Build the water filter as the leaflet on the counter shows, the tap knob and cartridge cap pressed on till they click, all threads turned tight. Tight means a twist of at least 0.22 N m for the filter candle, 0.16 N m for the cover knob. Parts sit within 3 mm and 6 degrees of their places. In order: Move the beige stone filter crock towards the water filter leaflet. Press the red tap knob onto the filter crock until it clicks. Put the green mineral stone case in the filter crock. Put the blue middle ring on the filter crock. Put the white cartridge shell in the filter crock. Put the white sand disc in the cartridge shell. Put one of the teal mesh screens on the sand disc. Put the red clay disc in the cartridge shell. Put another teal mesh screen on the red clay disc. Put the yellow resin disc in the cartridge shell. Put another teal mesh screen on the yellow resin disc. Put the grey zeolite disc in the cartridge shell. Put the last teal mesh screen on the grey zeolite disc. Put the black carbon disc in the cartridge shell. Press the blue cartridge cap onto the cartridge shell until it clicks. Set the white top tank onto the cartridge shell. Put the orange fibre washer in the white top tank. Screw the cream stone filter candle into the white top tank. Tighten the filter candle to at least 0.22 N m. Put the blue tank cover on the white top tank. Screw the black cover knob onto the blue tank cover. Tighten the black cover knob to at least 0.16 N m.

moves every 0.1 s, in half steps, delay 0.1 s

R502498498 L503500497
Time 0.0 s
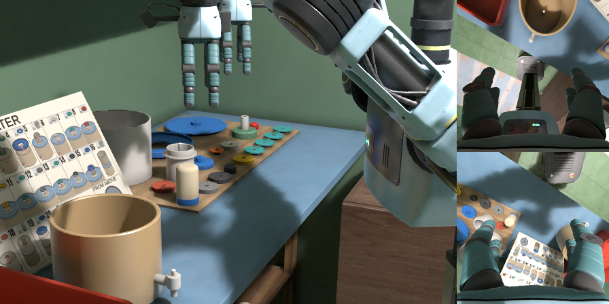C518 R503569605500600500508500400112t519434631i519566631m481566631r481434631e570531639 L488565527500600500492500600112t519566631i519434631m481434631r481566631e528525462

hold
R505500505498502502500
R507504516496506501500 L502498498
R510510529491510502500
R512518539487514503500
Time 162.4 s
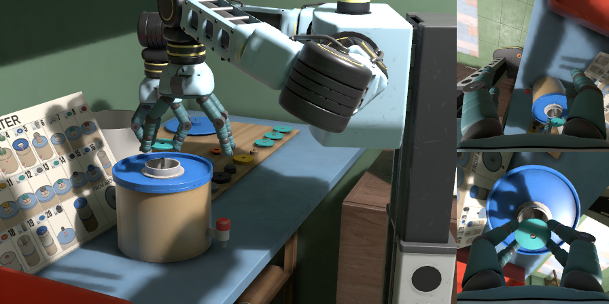C518 R467605584500600500600500509040t519472630i519528631m481528631r481472631e491555657 L483586522500600500401500513112t518566631i519434631m481434631r481566631e530549464

hold
hold
hold
hold
R503522503
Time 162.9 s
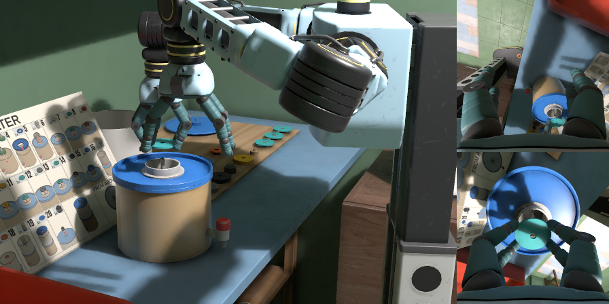C518 R467605585500600500600500509040t519472630i519528631m481528631r481472631e491555657 L483586522500600500401500513112t518566631i519434631m481434631r481566631e530549464

R503542505
R503550505
R503542503t500505499i501491498m501490498r501509498
R502526502t500502500i500497500m500497500r500503500
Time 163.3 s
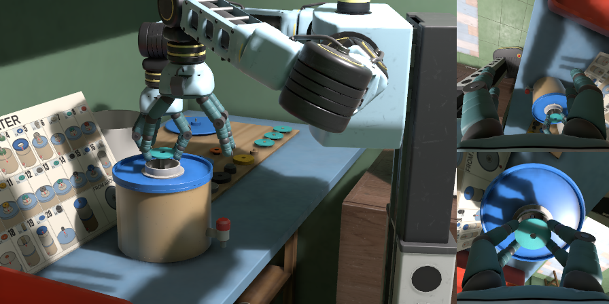C518 R467611585500600500600500509040t519472630i519528631m481528631r481472631e491557657 L483586522500600500401500513112t518566631i519434631m481434631r481566631e530549464

Rt500499500i500501500m500501500r500499500
Rt500497500i500503500m500503500r500497500
Rt500496500i500504500m500505500r500496500
hold
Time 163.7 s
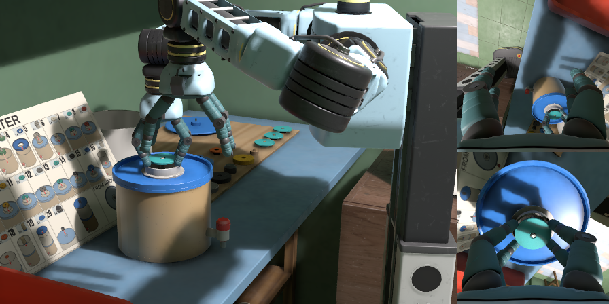C518 R467614585500600500600500509045t519470631i519531631m481530631r481469631e491558658 L483586522500600500401500513112t518566631i519434631m481434631r481566631e530549464

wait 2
Rm500502500
hold
Rm500501500
hold
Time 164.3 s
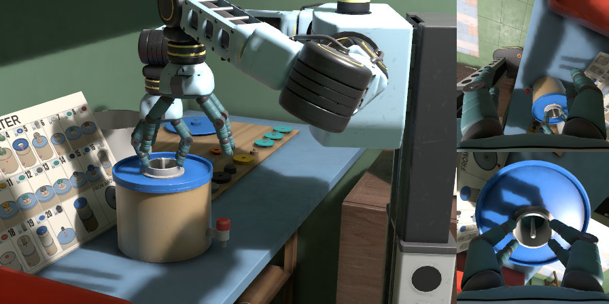C518 R467614585500600500600500509050t519468631i519533631m481534631r481467631e491559658 L483586522500600500401500513112t518566631i519434631m481434631r481566631e530549464

Rm500499500
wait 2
R501476513t500496500i500504500m500503500r500496500
R500458529
R497462567500498500500t500496500
R495482605498496500500
R491502635500494500500
